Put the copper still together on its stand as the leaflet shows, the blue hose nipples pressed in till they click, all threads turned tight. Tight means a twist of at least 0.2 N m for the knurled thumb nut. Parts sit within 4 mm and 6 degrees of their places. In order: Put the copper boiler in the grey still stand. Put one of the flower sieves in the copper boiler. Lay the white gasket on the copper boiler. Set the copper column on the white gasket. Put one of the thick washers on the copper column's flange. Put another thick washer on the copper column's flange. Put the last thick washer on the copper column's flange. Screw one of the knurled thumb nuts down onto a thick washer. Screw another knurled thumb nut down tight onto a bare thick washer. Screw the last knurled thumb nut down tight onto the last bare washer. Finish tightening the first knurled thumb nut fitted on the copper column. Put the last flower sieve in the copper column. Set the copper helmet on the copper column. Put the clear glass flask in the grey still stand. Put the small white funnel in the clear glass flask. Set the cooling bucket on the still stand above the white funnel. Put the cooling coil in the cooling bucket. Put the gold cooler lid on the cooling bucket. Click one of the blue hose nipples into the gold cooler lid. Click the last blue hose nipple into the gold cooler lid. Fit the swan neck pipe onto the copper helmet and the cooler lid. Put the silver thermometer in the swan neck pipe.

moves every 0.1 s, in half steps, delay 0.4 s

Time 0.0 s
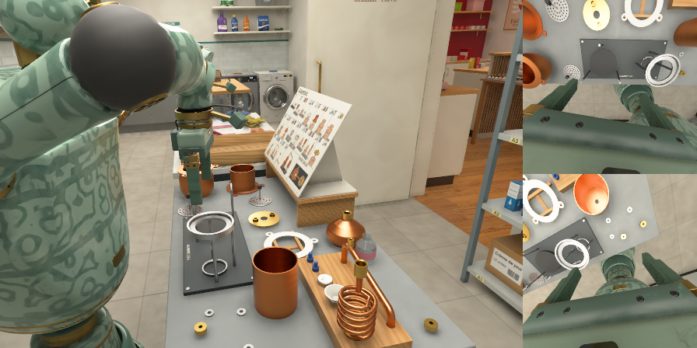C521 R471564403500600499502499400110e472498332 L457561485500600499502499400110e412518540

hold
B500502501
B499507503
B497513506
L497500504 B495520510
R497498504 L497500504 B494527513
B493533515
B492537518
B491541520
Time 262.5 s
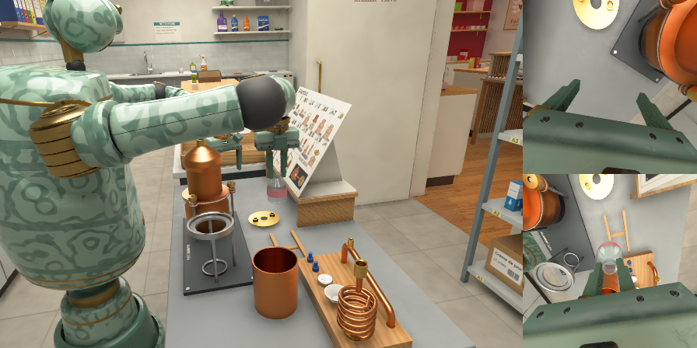C521 R509581463500600499597500523024e500519392 L463604532500600499415499447102e402538568

R484498558500490500500 L466500545500492500500 B497489479
R485500552500492500500 L467498541500492500500 B497490480
R486498546500494498500 L468498535502492500500 B498491481
R489498543500494498500 L472500532502494500500 B498492483
R491498539500494500500 L478500531500494500500 B498493486
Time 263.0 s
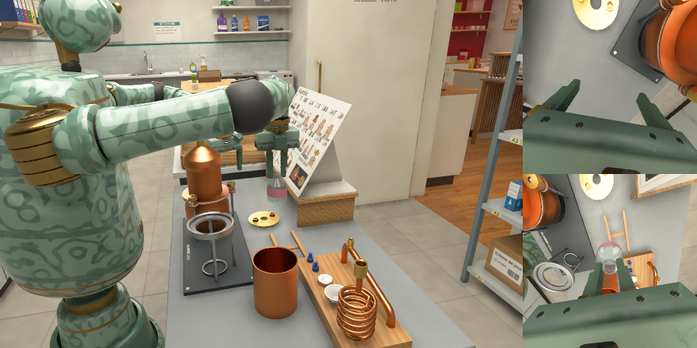C521 R510581463500600499597500523024e496520392 L464604532499600499415499447102e401537565

R490498533502496500500 L481498525 B499494488
R491498527502496498500 L482498519500496500500 B499495490
R495500519 L487500514 B499496492
R496498513500498500500 L490500510500498500500 B499498494
R497498508 L495498507500498500500 B500499497
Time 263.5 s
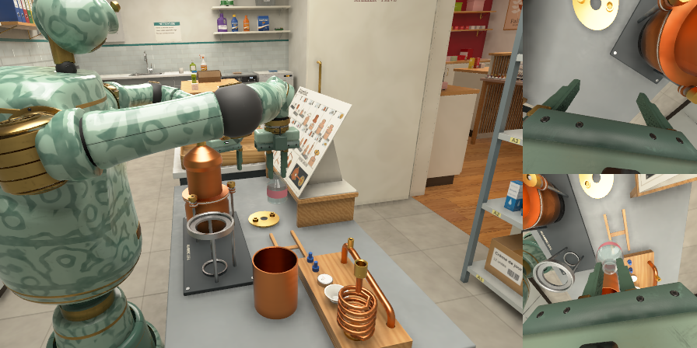C521 R509581462500600499597500523024e490522393 L464604532500600499415499447102e399537561

hold
hold
hold
hold
L498500500
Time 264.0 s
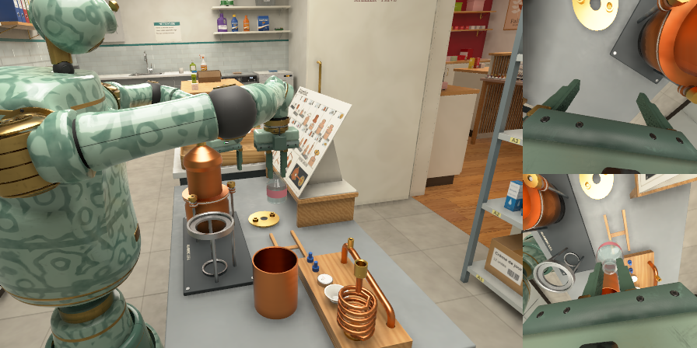C521 R509581462500600500597500523024e488523393 L464604532500600499415499447102e399536560

hold
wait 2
R483492493
R464484486
R447478479
R435476475
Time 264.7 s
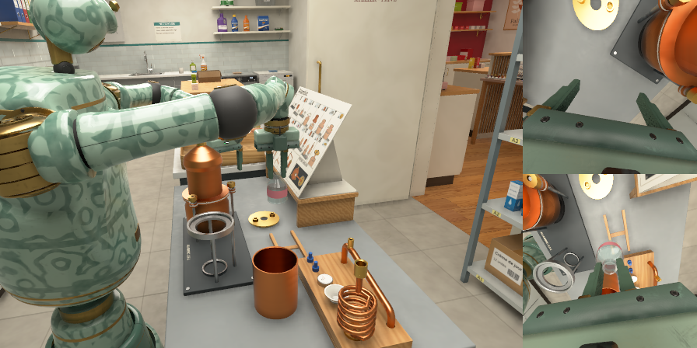C521 R510581462500600500597500522024e488523393 L464604532500600499415499447102e399536560

R420476468
R410478460
R405488451
R408502447
R414516447
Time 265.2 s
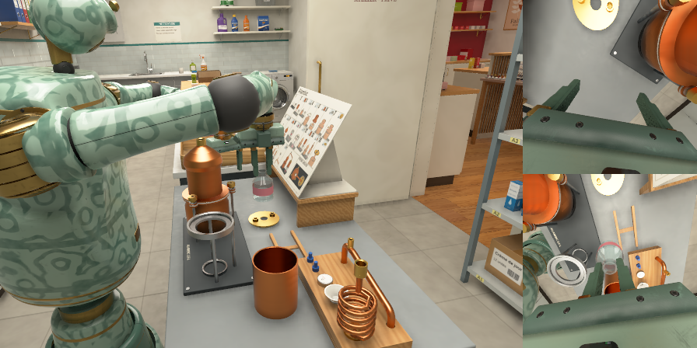C521 R498577458501600500597499522024e490518387 L464604532500600499415499447102e399536560

R424524448
R440524457
R459518469
R478508484
R493502495
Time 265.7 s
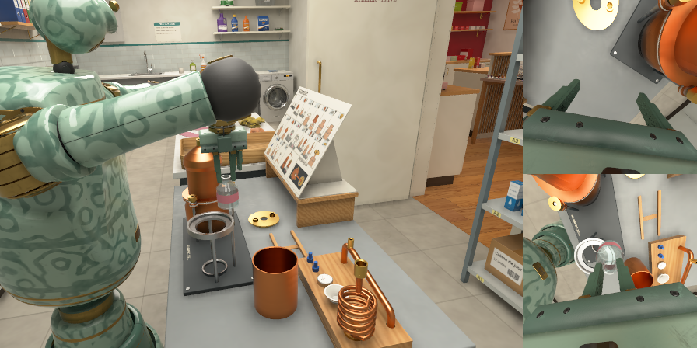C521 R475577445501600500597499522024e491511376 L464604532500600499415499447102e399536560

hold
hold
hold
hold
hold
R491512492498500500500
